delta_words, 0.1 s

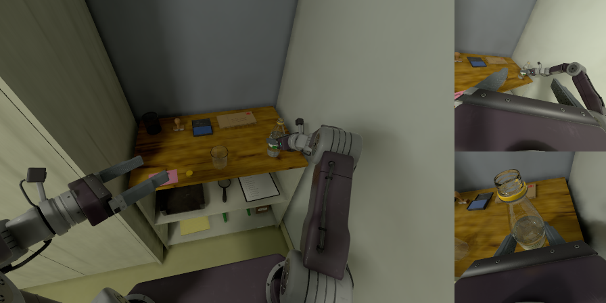R 229 645 697, -32 59 74, 92 0 40, 62. L -183 362 288, 67 16 72, 73 -29 -62, 110. Camera 1517, 0 73 69, 100 0 0

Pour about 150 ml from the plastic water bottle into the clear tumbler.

R right 0 tipaway 0 close 14 L right 0 tipaway 0
